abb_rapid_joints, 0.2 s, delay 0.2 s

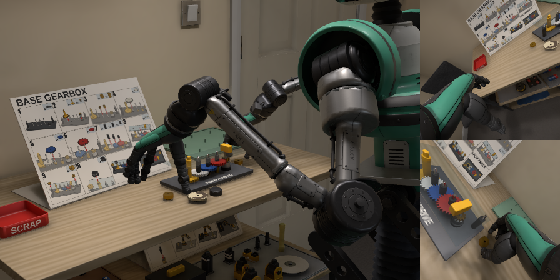R joints 83 52 -99 106 42 -50 61, 538 -152 37, 0 0 -100, 98 22 0, 23, tips 15 20 124, 16 74 125, 6 44 74, -10 40 66, -21 39 60. L joints -21 33 58 134 63 -91 -8, 315 456 174, 0 0 -100, -100 0 0, 96, tips 15 12 123, 21 -106 124, 4 -106 125, -13 -107 122, -28 -104 102. Torso joints 232. Base. Camera -413 1284 580, 57 -77 -28, -80 -59 0
T_ROB_R: MoveAbsJ [83.1,52.4,-98.6,106.1,41.9,-49.8,60.6], vmax, fine, tool0;
T_ROB_R: g_MoveTo 23.4;
T_ROB_R: Set_thumb [15.3,20.2,124.5];
T_ROB_R: Set_index [15.5,73.6,125.1];
T_ROB_R: Set_middle [6.3,43.6,74.0];
T_ROB_R: Set_ring [-9.8,40.0,66.1];
T_ROB_R: Set_little [-21.2,39.0,59.9];
T_ROB_L: MoveAbsJ [-21.4,33.0,58.3,134.2,63.5,-91.3,-7.6], vmax, fine, tool0;
T_ROB_L: g_MoveTo 96.0;
T_ROB_L: Set_thumb [15.0,12.0,123.1];
T_ROB_L: Set_index [21.1,-105.7,124.2];
T_ROB_L: Set_middle [4.0,-106.2,125.3];
T_ROB_L: Set_ring [-12.6,-106.9,121.5];
T_ROB_L: Set_little [-28.2,-104.4,102.2];
Set_torso [231.9];
Set_base [0.0,0.0,0.0];

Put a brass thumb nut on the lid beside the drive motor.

T_ROB_R: MoveAbsJ [81.3,51.3,-99.2,104.3,39.6,-48.2,61.8], vmax, fine, tool0;
T_ROB_R: g_MoveTo 23.1;
T_ROB_R: Set_thumb [15.4,19.6,124.5];
T_ROB_R: Set_middle [6.2,43.1,74.2];
T_ROB_R: Set_ring [-9.8,40.0,65.9];
T_ROB_R: Set_little [-20.9,39.0,60.3];
Set_base [-0.1,-0.1,0.0];
